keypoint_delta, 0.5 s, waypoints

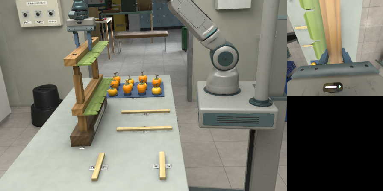R -263 234 1195, 0 100 0, -100 0 3, 40. Base. Camera 581, -2 36 93, 100 5 0

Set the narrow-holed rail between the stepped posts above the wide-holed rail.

R500548499490500502510500502 B500500500
